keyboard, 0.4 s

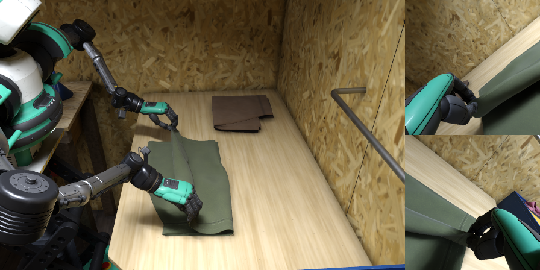R -55 701 687, 20 98 0, 98 -20 -3, 0, tips 16 46 121, 20 61 125, 4 59 125, -12 54 122, -27 57 109. L -135 682 1101, 46 89 0, -89 46 2, 0, tips 15 -46 121, 17 -60 126, 4 -57 125, -12 -52 122, -28 -55 109. Base. Camera 773, -1 54 84, 100 2 0

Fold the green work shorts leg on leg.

R> a6 f12 w1 l1 L> a9 f27 l3
